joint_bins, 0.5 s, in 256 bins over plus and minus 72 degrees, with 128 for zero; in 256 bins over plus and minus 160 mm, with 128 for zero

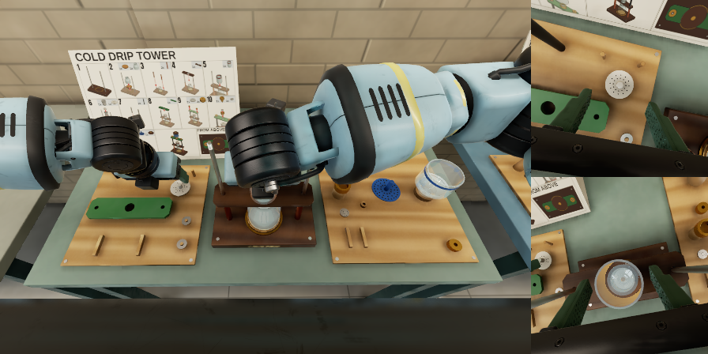R joints 116 14 -96 116 -117 90 -76, 442 4 187, 44 0 -90, 1 -100 0, 78. L joints 119 49 -117 114 61 -60 76, 511 236 89, 34 -1 -94, 0 -100 1, 73. Torso joints 421. Base. Head 0 55. Camera 178 0 570, 57 0 -82, 0 -100 0

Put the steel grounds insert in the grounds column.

135 129 137 131 140 134 127 180 128 128 128 128 128 128 128 169 128 128 128 128 128 128
